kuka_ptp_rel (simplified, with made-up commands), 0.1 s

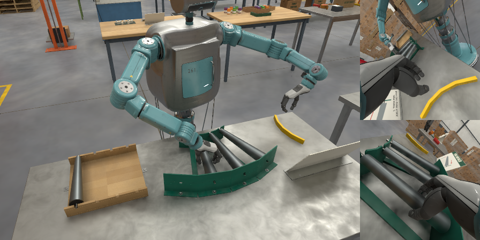R joints 77 51 -105 92 105 -30 -40, 459 -196 55, -4 2 -100, 41 91 0, 50, tips 15 14 125, 21 79 126, 4 80 125. L joints 68 52 -67 65 111 -89 -98, 471 338 145, 0 0 -100, 30 96 0, 26, tips 15 -27 124, 21 -67 125, 4 -67 125. Torso joints 366. Base. Camera 1068 -738 837, -69 45 -57, 56 83 -2

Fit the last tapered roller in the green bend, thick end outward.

R: PTP_REL {A1 0.32, A2 0.19, A3 0.00, A4 0.35, A5 -0.15, A6 -0.21, A7 0.36}
R: GRIP(50.8)
R: SET_index({index_x 0.0, index_y 1.0, index_z 0.0})
R: SET_middle({middle_x 0.0, middle_y 1.0, middle_z 0.0})
